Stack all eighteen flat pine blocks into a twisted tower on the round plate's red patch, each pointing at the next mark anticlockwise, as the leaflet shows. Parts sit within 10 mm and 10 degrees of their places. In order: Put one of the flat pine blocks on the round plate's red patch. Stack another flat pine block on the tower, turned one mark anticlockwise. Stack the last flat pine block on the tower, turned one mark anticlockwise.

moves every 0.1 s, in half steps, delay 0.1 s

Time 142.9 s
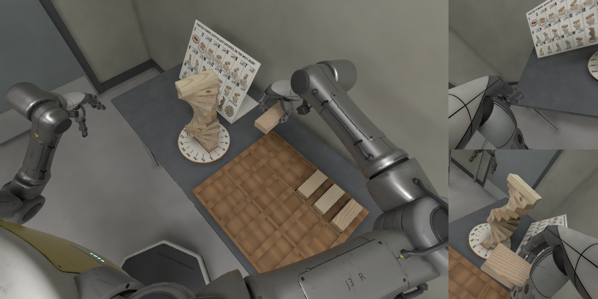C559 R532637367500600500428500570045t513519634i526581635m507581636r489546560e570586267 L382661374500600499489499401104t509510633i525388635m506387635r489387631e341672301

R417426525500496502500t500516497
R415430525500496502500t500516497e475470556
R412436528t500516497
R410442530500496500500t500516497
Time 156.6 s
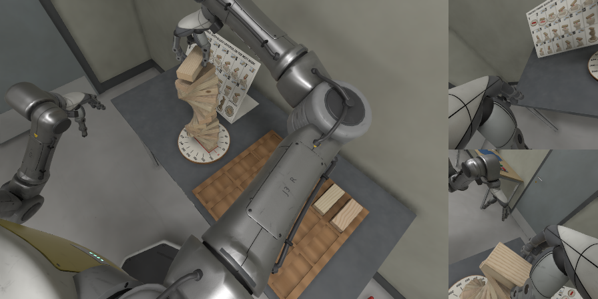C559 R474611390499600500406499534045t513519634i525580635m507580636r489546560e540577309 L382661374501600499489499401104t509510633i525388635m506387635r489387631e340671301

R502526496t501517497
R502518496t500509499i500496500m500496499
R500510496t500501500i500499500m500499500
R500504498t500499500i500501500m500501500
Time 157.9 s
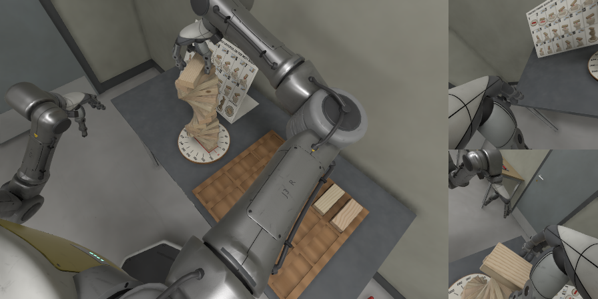C559 R474616390499600500406499534062t512512634i526590635m507590635r489544568e540580308 L382661374501600499489499401104t509510633i525388635m506387635r489387631e340671301

Rr500499503
hold
R500482496r500500501
R502462496
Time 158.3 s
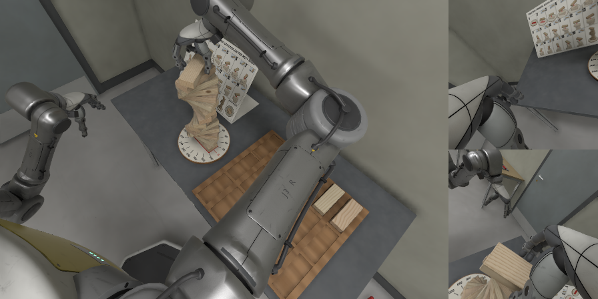C559 R474615390499600500406499534062t512512634i526590635m507590635r489543571e540580308 L382661374501600499489499401104t509510633i525388635m506387635r489387631e340671301

R530446492500502500500
R567442486500504500500e527466476
R599452478500508500500
R610470471500510500500
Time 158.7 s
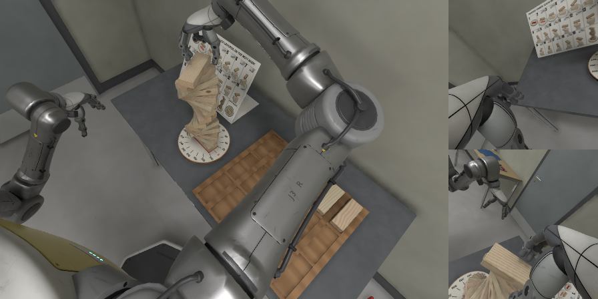C559 R486605388500600500407499537062t512512634i526590635m507590635r489543571e546574303 L382661374501600499489499401104t509510633i525388635m506387635r489387631e340671301

R612494469498510500500
R608512467498508500500
R602530464498508500500e547516443
R600542462500510498500e546516439
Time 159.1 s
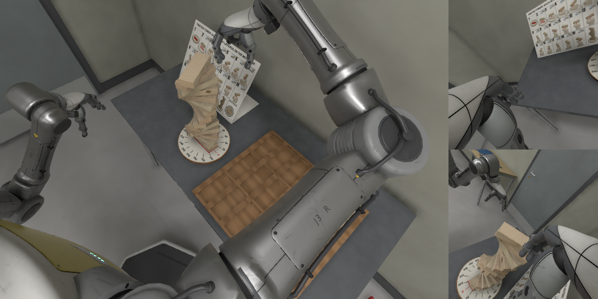C559 R509607381499600500410499543062t512512634i526590635m507590635r489543571e557576291 L382661374501600499489499401104t509510633i525388635m506387635r489387631e340671301

R594552460500510498500
R590558458500510500500
R586566459498508500500
R582570459498508500500
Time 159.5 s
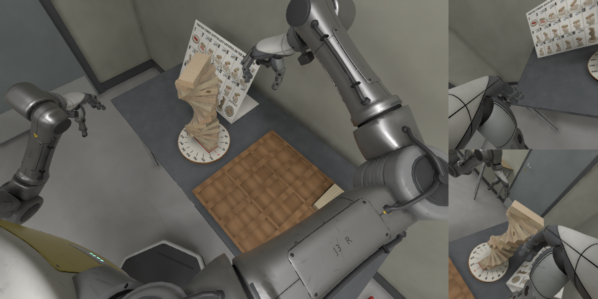C559 R528619373499600500413499550062t512512634i526590635m507590635r489543571e565581278 L382661374501600499489499401104t509510633i525388635m506387635r489387631e340671301

R578572459500510500500
R575572457500510498500e523524446
R573574457500510498500e519524449
R571576455500510500500e515528455
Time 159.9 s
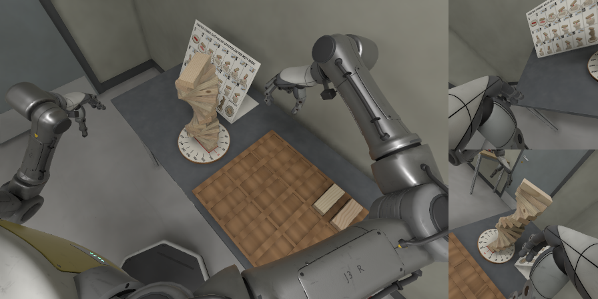C559 R545635364500600500417500556062t512512634i526590635m507590635r489543571e570587266 L382661374500600499489499401104t509510633i525388635m506387635r489387631e340671301

R569578456500510500500e513526453
R567580454500510498500
R565580454500508498500
R565580454500508500500
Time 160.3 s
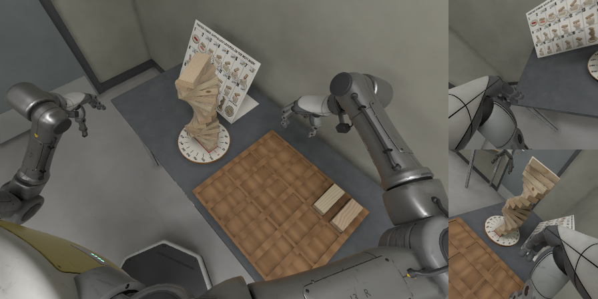C559 R559652355500600500421500561062t512512634i526590635m507590635r489543571e573593256 L382661374500600499489499401104t509510633i525388635m506387635r489387631e340671301

R565580452500510500500
R563580450500510498500
R563578450500510498500
R561578450500510500500
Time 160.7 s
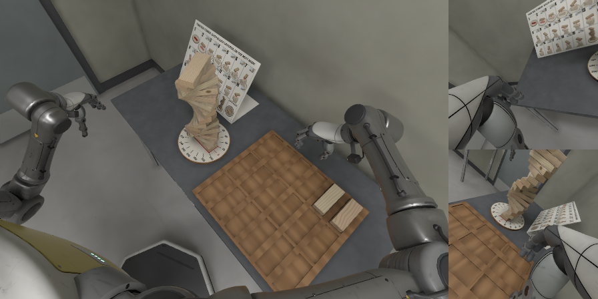C559 R573669345499600500425500567062t512512634i526590635m507590635r489543571e574599248 L382661374500600499489499401104t509510633i525388635m506387635r489387631e340671301

R561580448500510500500e497528482
R561580446500508498500
R561576444500508498500
R559576444500510498500
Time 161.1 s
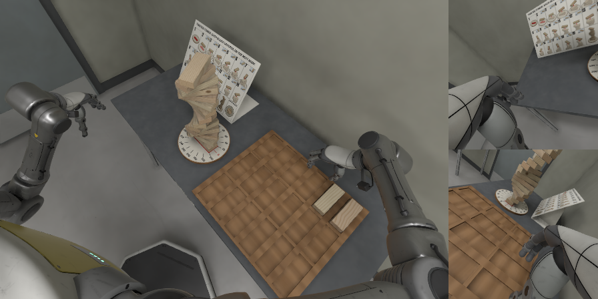C559 R586686334499600500430499571062t512512634i526590635m507590635r489543571e573606244 L382661374500600499489499401104t509510633i525388635m506387635r489387631e340671301

R555570446500510498500
R549562451500508498500
R538546462
R522530473500504498500
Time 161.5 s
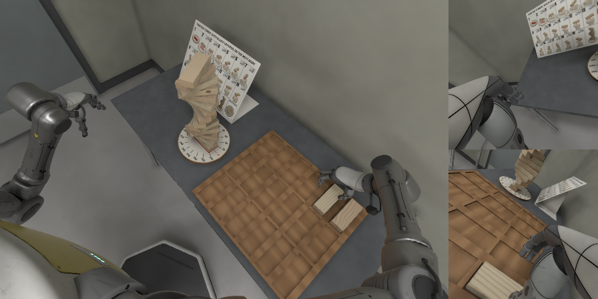C559 R597700324499600500434499575062t512512634i526590635m507590635r489543571e571613243 L382661374500600499489499401104t509510633i525388635m506387635r489387631e340671301

R511514485
hold
hold
R498496498500500500500
hold
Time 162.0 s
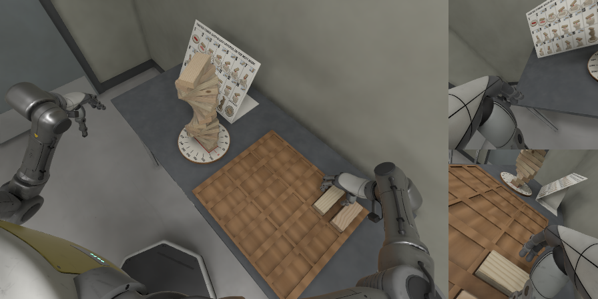C559 R599702322500600500435500576062t512512634i526590635m507590635r489543571e570614243 L382661374500600499489499401104t509510633i525388635m506387635r489387631e340671301

R498502498
R496516500
R496528500t500502500i500498500m499498500
R496534498t501505500i500494500m499494500
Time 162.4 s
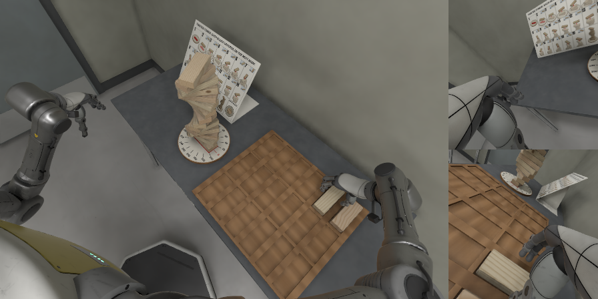C559 R599705322499600500435500576062t512512634i526590635m507590635r489543571e569617244 L382661374500600499489499401104t509510633i525388635m506387635r489387631e340671301

R496532498t501508500i500491500m500491500
R498522498t502509500i500495500m500495500
R498512498t501504500i500495500m500495500
R498504498t500501500i500499500m500499500
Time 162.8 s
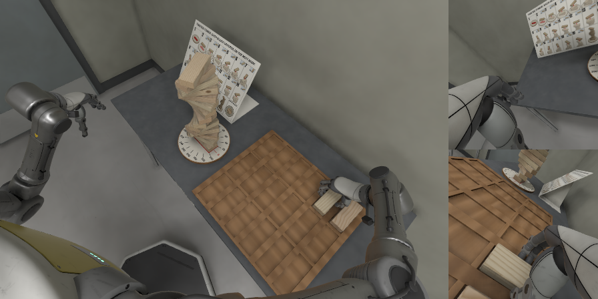C559 R599711322499600500435499576048t513519634i526583635m507582635r489543571e567620247 L382661374500600499489499401104t509510633i525388635m506387635r489387631e340671301

R498494498t501513498i499493499m500493499r500500498e502492506
R498474498t502525494i499487497m500488496r500500497
R494448500500498500500t502530492i499485497m499486495r500500497
R484416507500494500500t502526493i499487497m499487496r500500497
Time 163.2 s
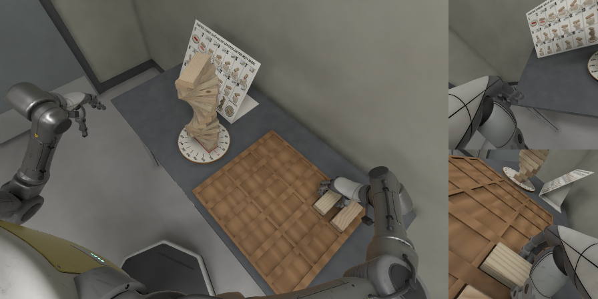C559 R599708322500600500435500576045t514520634i526581635m507581635r489544569e569617245 L382661374500600499489499401104t509510633i525388635m506387635r489387631e340671301

R475396514500490500500t502526494i499486498m499486497r500500497
R465390520500486500500t502524495i499487498m500487497r500500497
R457394525500486502500t501523495m500488497r500501497e516444495
R452398529500486502500t501521496i499489498m500490497r500501497e512446501
